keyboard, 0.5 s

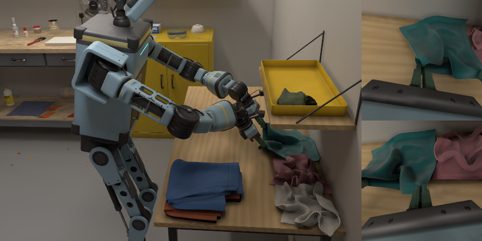R 327 854 1462, 62 78 6, 10 0 -100, 4. L 364 853 1634, 59 79 -19, -32 0 -95, 6. Base. Camera 1717, -2 45 89, 100 4 0

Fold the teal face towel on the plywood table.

R> a44 r51 w3 x4 L> a50 r51 w29 j1
